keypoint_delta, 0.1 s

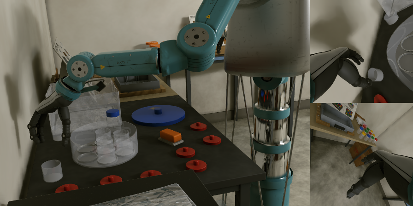R 362 320 1788, 0 100 0, -83 0 56, 96, tips 15 -12 123, 21 106 124, 4 106 125. L -296 357 846, -8 97 -23, 94 0 -34, 62, tips 15 -8 124, 24 -85 125, 6 -85 126. Base. Camera 1262, -2 31 95, 100 6 0

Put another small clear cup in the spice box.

R500500500 L496516489497497487492498500t500500500i500500500m500500500 B500500500
